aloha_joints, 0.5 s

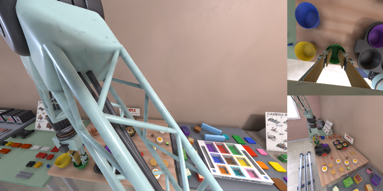R joints -61 38 106 0 36 61, 391 658 885, 0 0 -100, 0 -100 0, 35. Torso joints 67. Base. Camera 71 221 1528, 89 11 -44, 12 -99 0
[-1.069, 0.666, 1.848, 0.001, 0.625, 1.063, 0.20, 0.067, 0.000, 0.000, 0.000]

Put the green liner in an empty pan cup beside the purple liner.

[-1.067, 0.656, 1.848, 0.001, 0.634, 1.061, 0.20, 0.067, 0.000, 0.000, 0.000]
